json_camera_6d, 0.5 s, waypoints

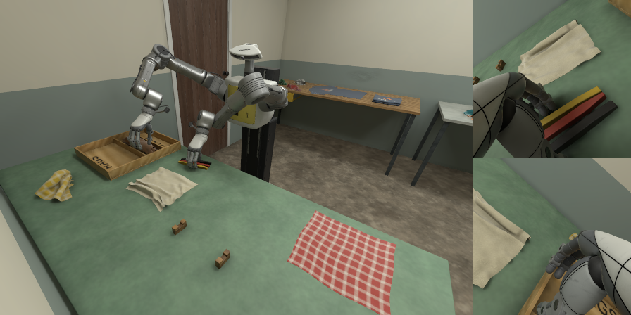R -453 -65 1041, -6 89 45, -45 38 -81, 44, tips 14 20 134, 25 81 135, 6 82 136, -11 82 131. L -215 23 1105, -3 87 48, 30 -45 84, 68, tips 12 -9 134, 25 -93 135, 7 -93 135, -11 -94 131. Base. Camera 1410, 3 -87 -50
{"right": {"position": [-0.453, -0.065, 1.041], "rotation": [0.890, 0.251, -0.381, -0.453, 0.382, -0.806], "gripper": 0.044, "thumb": [0.014, 0.020, 0.134], "index": [0.025, 0.081, 0.135], "middle": [0.006, 0.082, 0.136], "ring": [-0.011, 0.082, 0.131]}, "left": {"position": [-0.215, 0.023, 1.105], "rotation": [-0.952, -0.173, 0.251, 0.304, -0.453, 0.838], "gripper": 0.068, "thumb": [0.012, -0.009, 0.134], "index": [0.025, -0.093, 0.135], "middle": [0.007, -0.093, 0.135], "ring": [-0.011, -0.094, 0.131]}, "base": [0.000, 0.000, 0.000]}

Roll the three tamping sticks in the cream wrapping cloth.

{"right": {"position": [-0.452, -0.065, 1.041], "rotation": [0.890, 0.252, -0.381, -0.453, 0.382, -0.806], "gripper": 0.044, "thumb": [0.014, 0.021, 0.135], "index": [0.025, 0.081, 0.135], "middle": [0.006, 0.081, 0.136], "ring": [-0.012, 0.081, 0.131]}, "left": {"position": [-0.215, 0.023, 1.105], "rotation": [-0.952, -0.174, 0.251, 0.304, -0.453, 0.838], "gripper": 0.050, "thumb": [0.013, -0.017, 0.134], "index": [0.025, -0.082, 0.135], "middle": [0.007, -0.084, 0.135], "ring": [-0.011, -0.085, 0.131]}, "base": [0.000, 0.000, 0.000]}
